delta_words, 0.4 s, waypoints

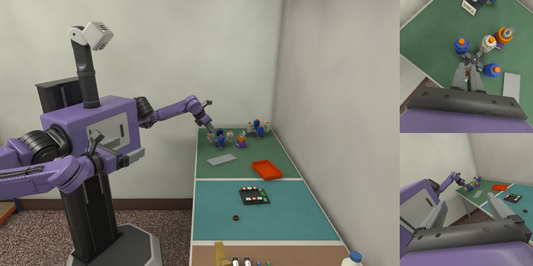R -230 360 746, 49 7 87, 86 12 -50, 94. L 59 569 1397, 50 82 27, 48 0 -88, 13. Camera 667, -1 39 92, 100 1 0

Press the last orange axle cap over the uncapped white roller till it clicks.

R right 1 away 1 tipaway 0 L down 18 tipaway 0 close 12
